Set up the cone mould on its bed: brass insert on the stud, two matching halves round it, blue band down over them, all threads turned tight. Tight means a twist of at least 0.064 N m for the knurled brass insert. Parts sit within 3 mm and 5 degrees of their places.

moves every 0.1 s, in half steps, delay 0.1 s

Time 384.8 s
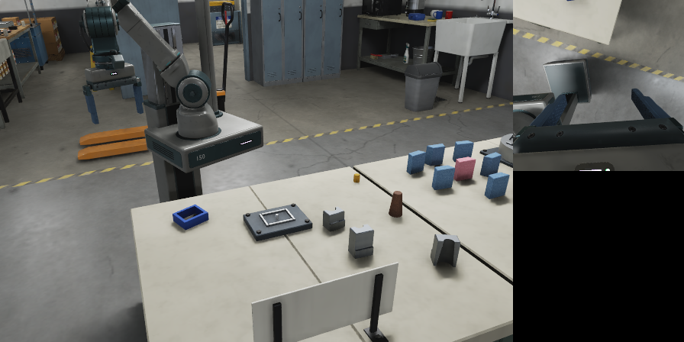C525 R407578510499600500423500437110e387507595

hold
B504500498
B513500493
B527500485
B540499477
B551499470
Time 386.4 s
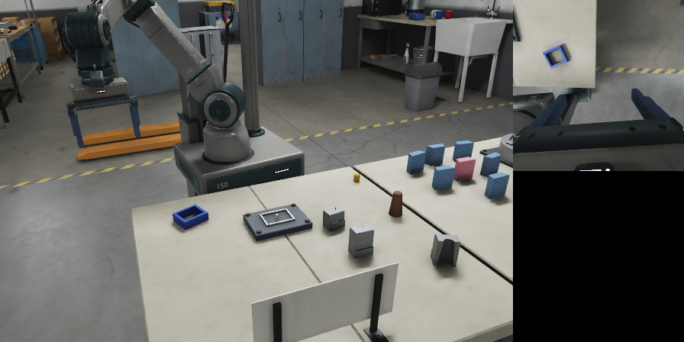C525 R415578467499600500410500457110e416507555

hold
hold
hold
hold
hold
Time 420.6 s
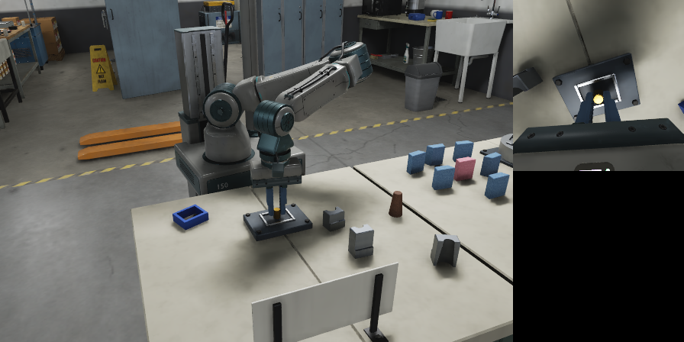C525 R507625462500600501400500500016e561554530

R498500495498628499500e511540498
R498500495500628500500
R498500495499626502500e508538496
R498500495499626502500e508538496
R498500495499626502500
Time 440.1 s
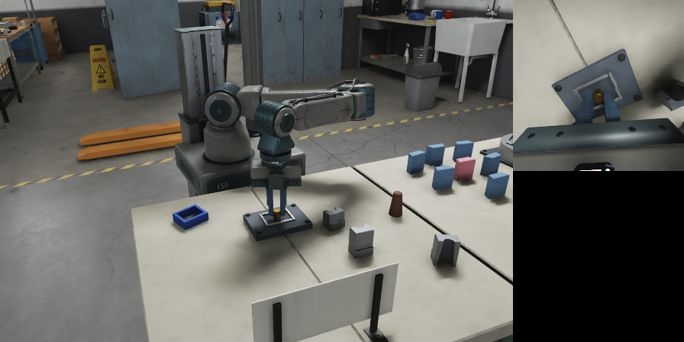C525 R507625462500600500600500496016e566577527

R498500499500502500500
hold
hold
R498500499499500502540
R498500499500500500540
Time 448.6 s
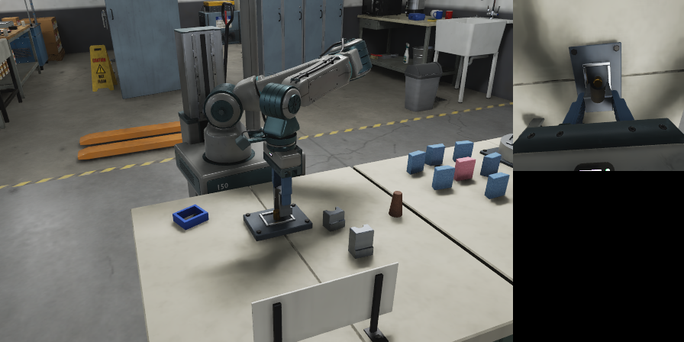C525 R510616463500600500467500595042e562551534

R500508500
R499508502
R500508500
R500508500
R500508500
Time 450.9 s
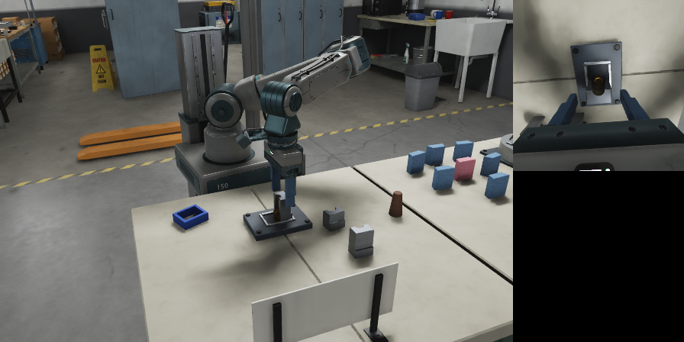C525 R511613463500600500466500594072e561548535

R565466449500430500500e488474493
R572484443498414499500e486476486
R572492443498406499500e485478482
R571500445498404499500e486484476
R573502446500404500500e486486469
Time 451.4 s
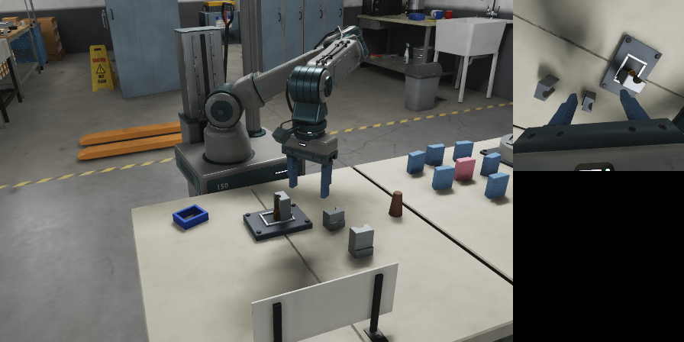C525 R526605450500600500419500558072e558542533

R571504445500404500500e487492465
R571510445498408499500e488498462
R569518446499420497500e492510459
R560524454499438497500
R542524466500464500500
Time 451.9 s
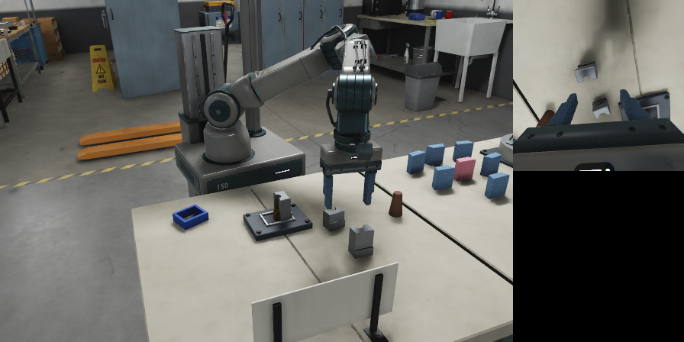C525 R545607436500600500402500481072e555541524

R524516481500486500500
R511508493
hold
hold
R496510501498502499500
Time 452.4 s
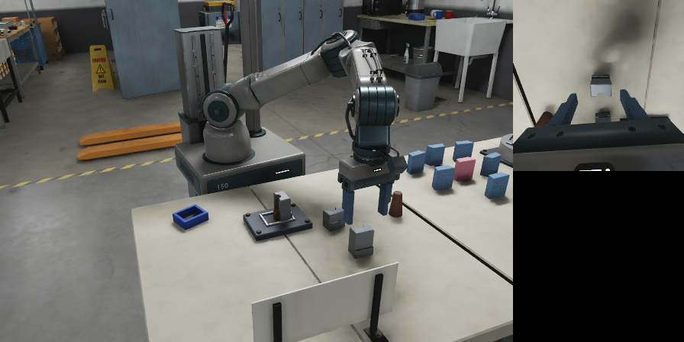C525 R551611432500600500406500465072e554544519

R491524501498506499500
R491546501500508500500
R496558501500510500500e512530496
R496552499500508500500e512530496
R498536499
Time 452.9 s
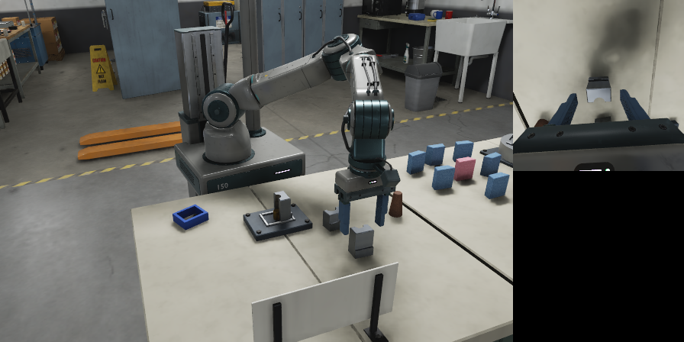C525 R550619432500600500405500469072e556547519

R500516500
R500506500
R500500500
hold
R500500500500500500460
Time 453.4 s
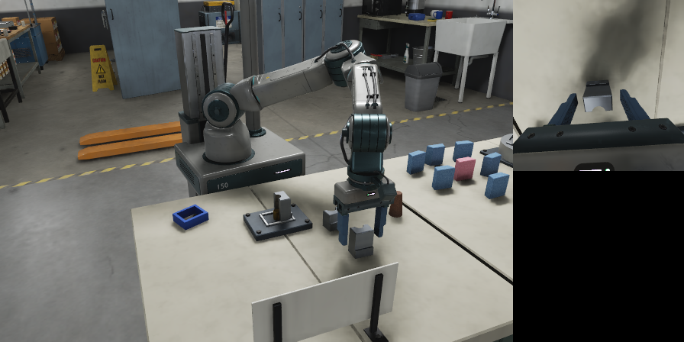C525 R549624432500600500404500471072e557550518

R500500500500500500460
R500500500500500500460
R500500500500500500460
R500498500
R500486500
R498468499500502500500
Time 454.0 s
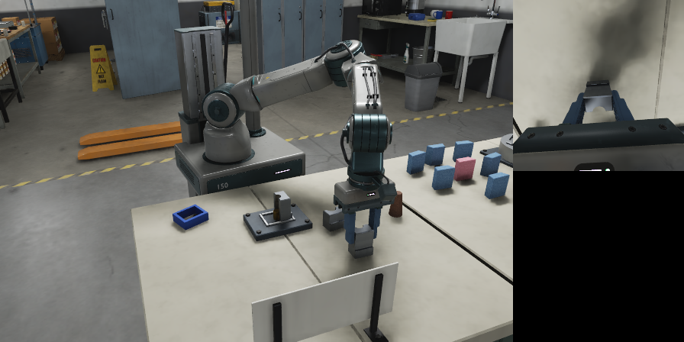C525 R549624432500600500404500471042e557550519

R493436502500510500500
R486410508500524500500e488464515
R469394521500552500500e491462524
R448400532501578498500e493464531
R423424547501594498500e498470535
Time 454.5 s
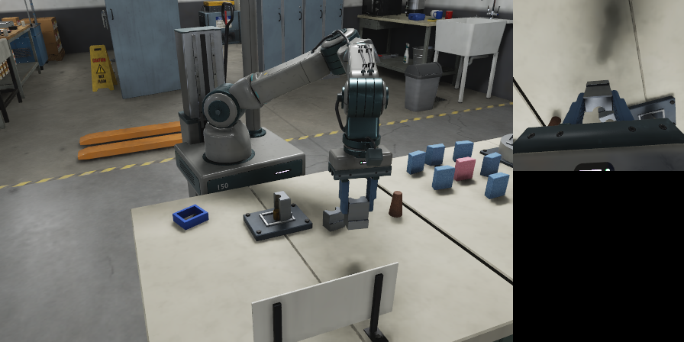C525 R545605434500600500400500497042e554543521

R405454555500598500500e502484535
R398478563502596501500e507496532
R394494563502596501500e510506525
R391504565502596501500e512512515
R394510563502590501500e511516506
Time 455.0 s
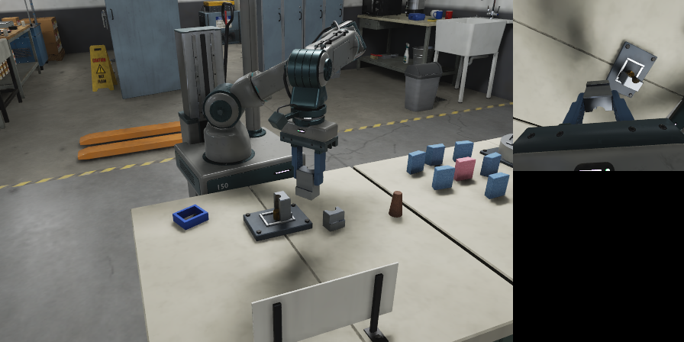C525 R521597449501600499432501573042e555539530

R407522556500564500500e507516498
R424538545500536500500
R454556526501516503500
R479566510
R497558501e510528489
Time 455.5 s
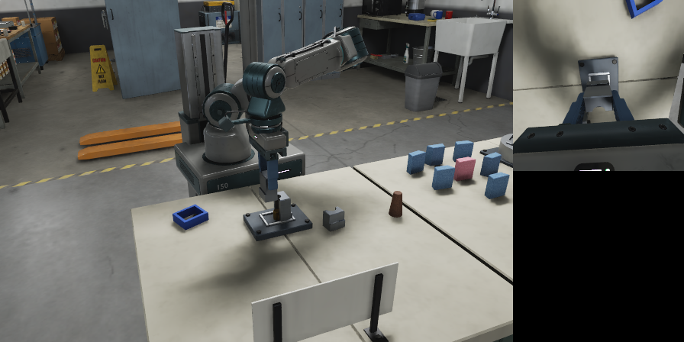C525 R502606460500600500468500595042e557543529

R500538500e507522492
R500518500
hold
hold
hold
R500498500
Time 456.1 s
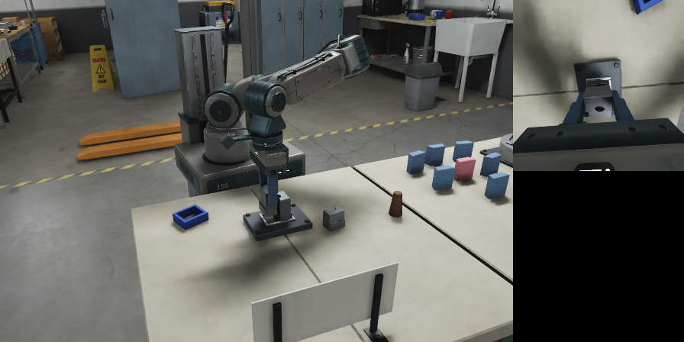C525 R502614460500600500467500594042e559548528

R501502503
R503504503
R504506501
R504506501
R503506503
R505504504
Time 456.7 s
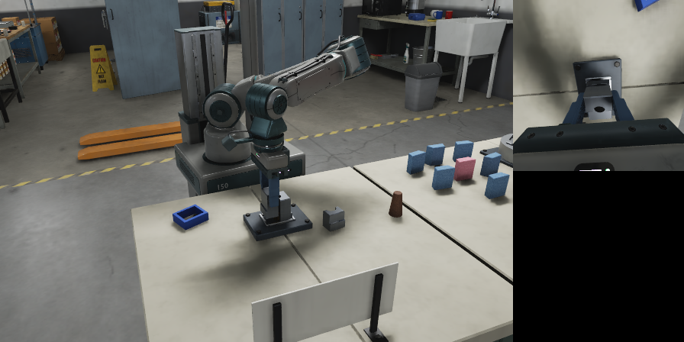C525 R503616460500600500467500594042e559548528

R504504501
R502506501
R500508500
R500508500
R500508500
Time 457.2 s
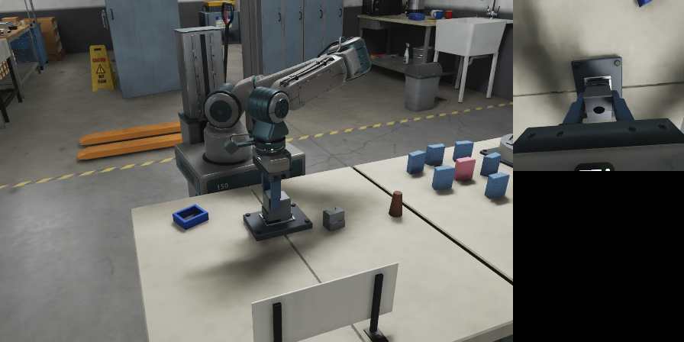C525 R504618461500600500467500594042e560549529

R499508502
R499506502
R500506500
R500508500
R500498500
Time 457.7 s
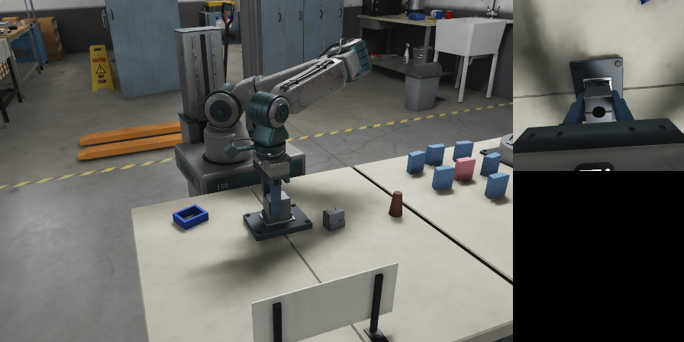C525 R504620461500600500467500594042e560550529

hold
hold
hold
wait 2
R500500500500500500540
R500500500500500500540
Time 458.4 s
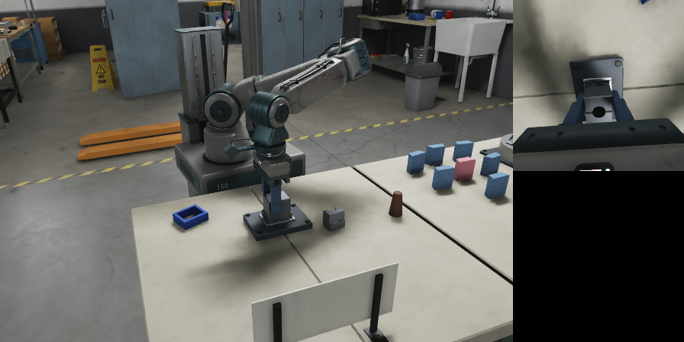C525 R504620461500600500467500594042e560550529

R500500500500500500540
hold
R500498500
R500486500
R498472499
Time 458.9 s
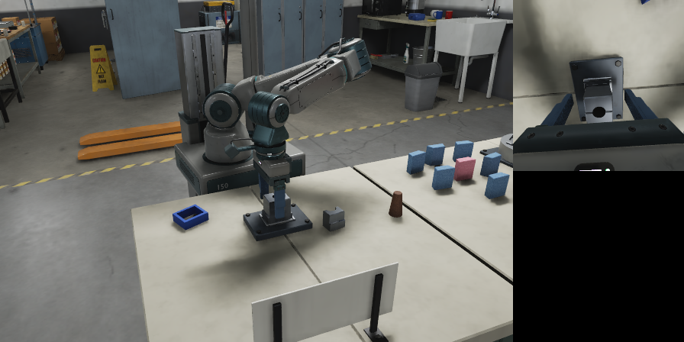C525 R504620461500600500467500594086e560550529

R491454501
R477442504501498498500e485468499
R443444509500490500500e475462480
R407460515500482500500e465454462
R379480517500476500500e451446442
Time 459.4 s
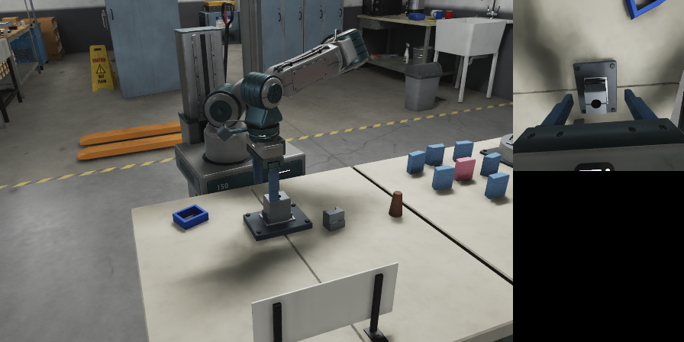C525 R499609462500600500464500593086e557543528

R367496522500470500500e439446429
R364514523500468500500e430450419
R369530520500468500500e422458416
R391548518499474502500e427474420
R419556513499480502500e442490432
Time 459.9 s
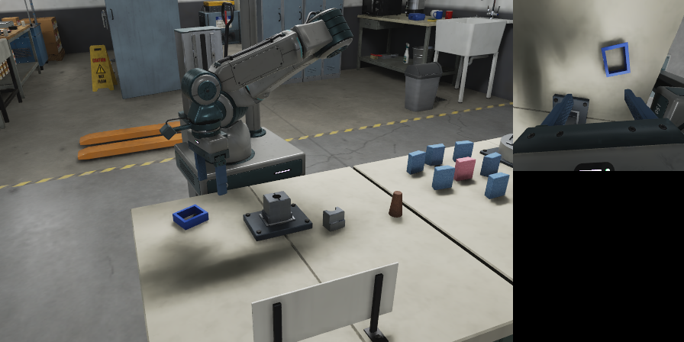C525 R467609467501600500442501582086e540530510

R450548507
R473534503
R489518502
hold
hold
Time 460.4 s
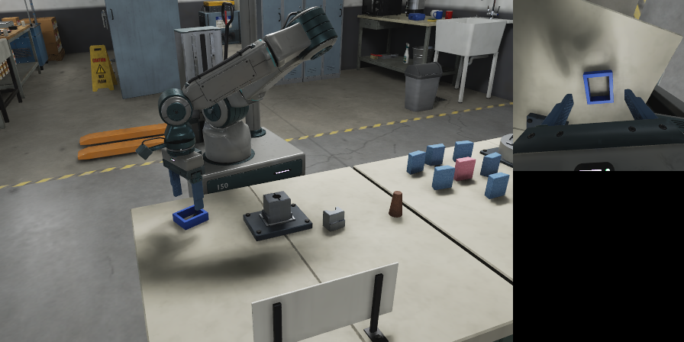C525 R454619469501600500435501576086e530529498

hold
R502510501
R503524503502498501500
R503542503
R502554501e501526475
R500550500
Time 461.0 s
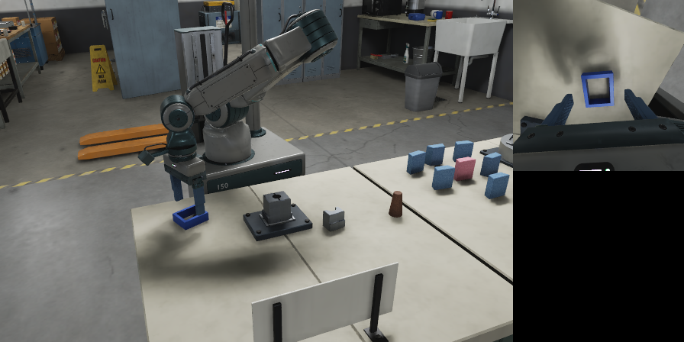C525 R454624470500600500434500576086e530530497

R500534500
R499516502
hold
hold
hold
